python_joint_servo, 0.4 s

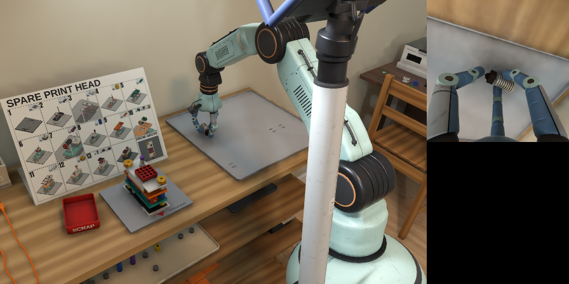R joints 5 39 79 1 53 10, 568 -53 38, 0 0 -100, 97 -26 0, 34, tips 0 -35 147, 16 9 149, -18 9 149. Torso joints 251. Base. Camera -354 725 826, 61 -54 -57, -63 -77 6
arm.servo_j([0.090, 0.679, 1.383, 0.014, 0.922, 0.167])
arm.gripper.move(0.034)
arm.move_thumb(0.000, -0.035, 0.147)
arm.move_index(0.016, 0.009, 0.149)
arm.move_middle(-0.018, 0.009, 0.149)
torso.move(0.251)
base.move(0.000, 0.000, 0.000)

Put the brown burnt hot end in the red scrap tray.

arm.servo_j([0.089, 0.626, 1.368, 0.014, 0.991, 0.169])
arm.gripper.move(0.018)
arm.move_thumb(0.000, -0.036, 0.147)
arm.move_index(0.012, 0.008, 0.147)
arm.move_middle(-0.014, 0.009, 0.148)
